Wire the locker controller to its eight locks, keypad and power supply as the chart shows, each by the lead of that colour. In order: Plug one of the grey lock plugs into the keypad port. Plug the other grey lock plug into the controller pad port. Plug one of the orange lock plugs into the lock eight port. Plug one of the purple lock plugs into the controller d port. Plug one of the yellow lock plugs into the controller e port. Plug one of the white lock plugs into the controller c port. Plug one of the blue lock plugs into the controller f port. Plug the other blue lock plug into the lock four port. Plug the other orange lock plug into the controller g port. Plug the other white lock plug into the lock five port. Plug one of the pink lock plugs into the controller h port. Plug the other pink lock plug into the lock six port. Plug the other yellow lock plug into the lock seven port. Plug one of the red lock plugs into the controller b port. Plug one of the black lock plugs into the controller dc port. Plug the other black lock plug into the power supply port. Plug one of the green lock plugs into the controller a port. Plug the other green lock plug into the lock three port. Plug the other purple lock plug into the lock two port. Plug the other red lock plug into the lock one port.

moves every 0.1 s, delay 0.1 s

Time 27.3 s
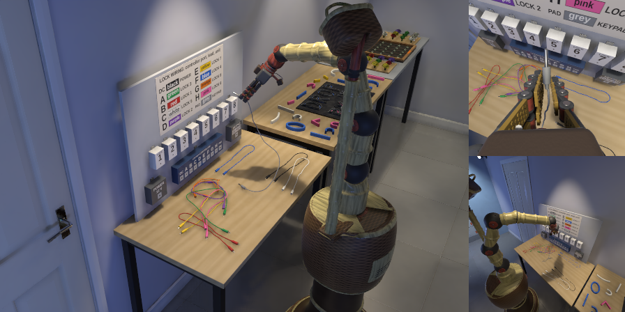C532 R519747768445583510520501598012e613664678

R515548542498510488500
R515548542498509489500
R514550540498509490500
R514550539498508491500
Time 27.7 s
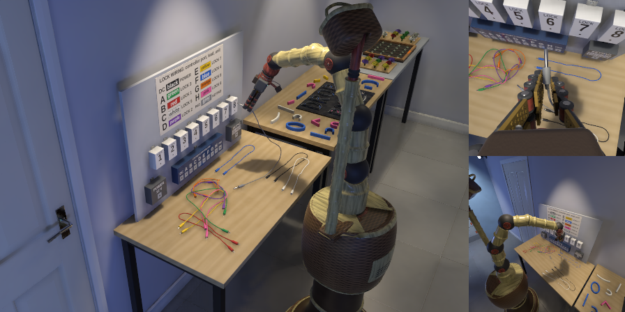C532 R526771788463592512534501594012e603671695

R513551537498507492500
R513552536498507493500
R512553536498506494500
R512553536499506495500
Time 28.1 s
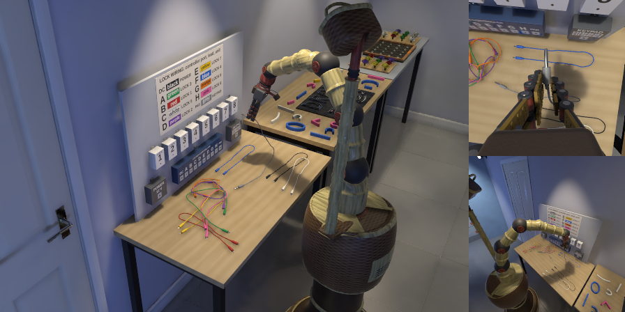C532 R531794804474596511542501591012e596683713

R512553535499506495500
R512553535498505495500
R509553535498505495500
R504553534499505495500
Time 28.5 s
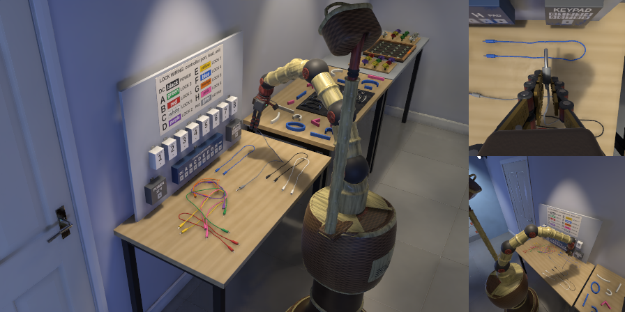C532 R535817819482598508549502587012e590700730

R494548529500504496500
R484540523
R480524516
R481510511
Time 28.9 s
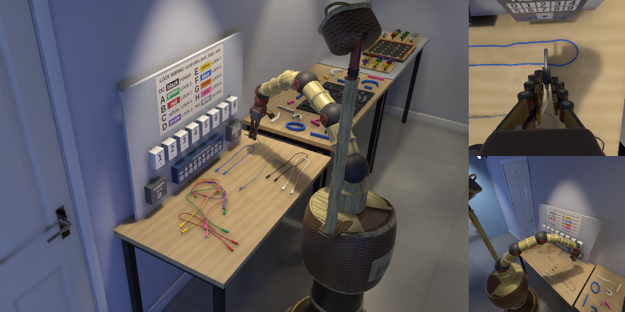C532 R531835829486599507552501585012e583717741

R487499506
hold
hold
hold
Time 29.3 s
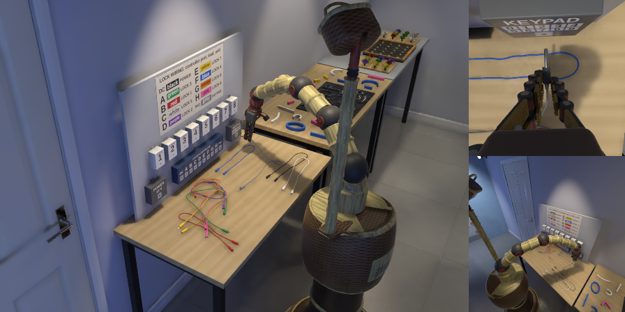C532 R527836831486599509552500585012e582720741

hold
hold
R500497498
R499497498
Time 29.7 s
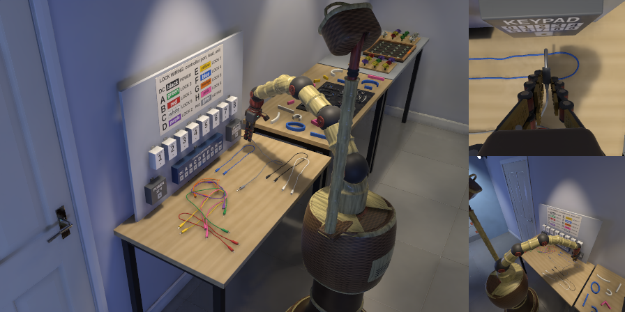C532 R527836831486599508552500585012e581720741

R499497498
hold
hold
R494499502500499500500
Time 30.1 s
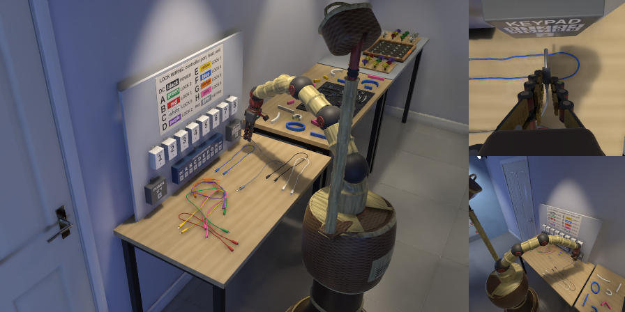C532 R526836831486599508552500585012e581720741

R488499506
R487499506
R491498505
R493496503
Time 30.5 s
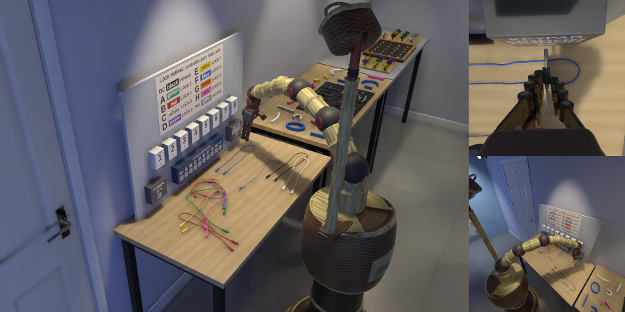C532 R522836833486599508551500586012e579724743

R492495504
R491496504
R491497504
R490497505
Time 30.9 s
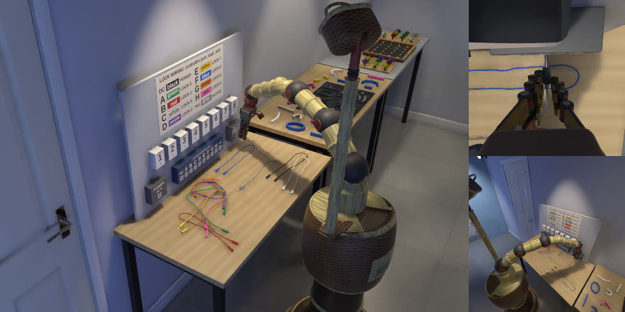C532 R519835835487599508552500586012e577728744

R488496506
R487495506
R486495507
hold
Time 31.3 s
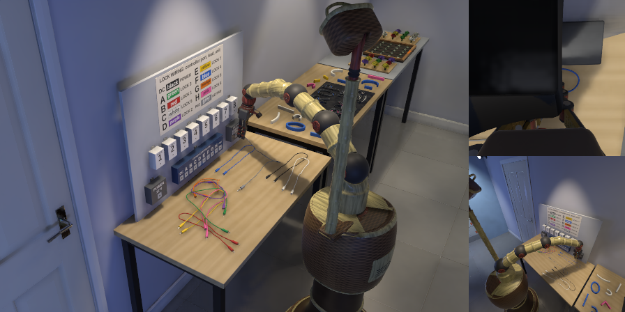C532 R516835837488599507551501586012e575733746

hold
R497495500
R499496499
hold
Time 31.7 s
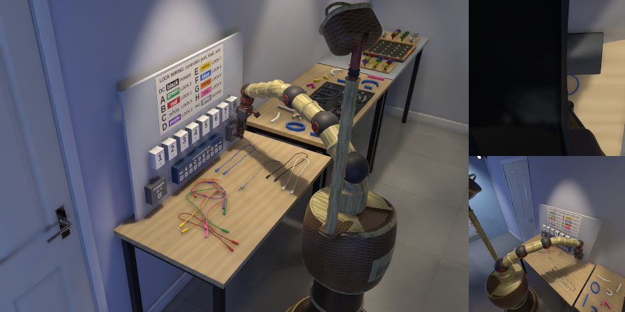C532 R515836838487599507551500586012e575733746

hold
R498496499501500501513
hold
hold
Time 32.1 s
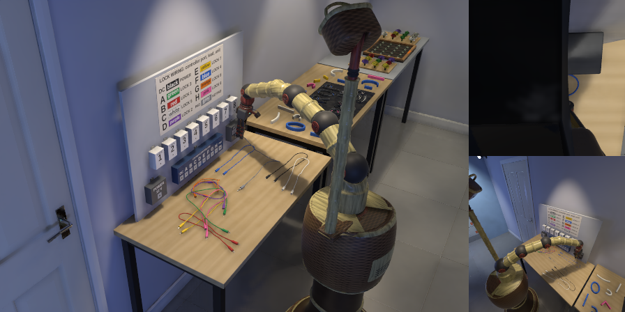C532 R515836838487599508551500586012e575732746

hold
R500497498
hold
R503495497
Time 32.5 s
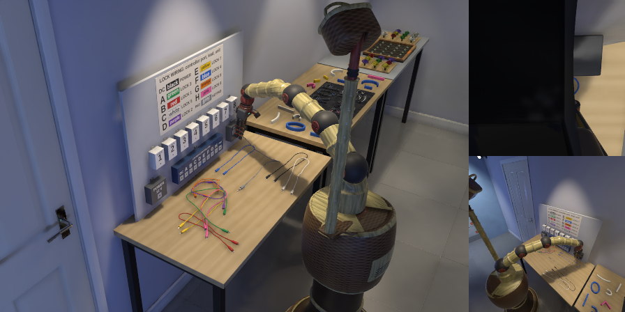C532 R515835838486599508551500586025e575731745

R512485491
R523473483500499500500
R531471469500494500500
R530479455499488499500
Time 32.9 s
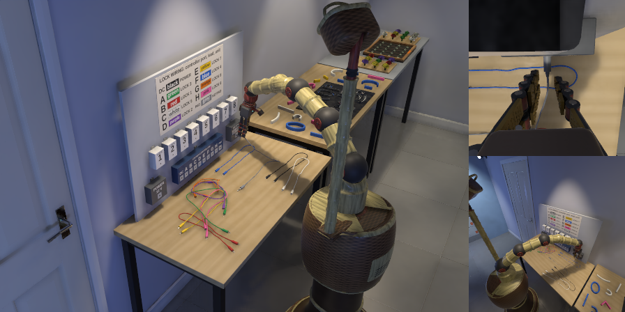C532 R525826829485599508546500589025e581717740

R517490443499479498500
R501496437499471498500
R492500434499467498500
R491500434499466498500
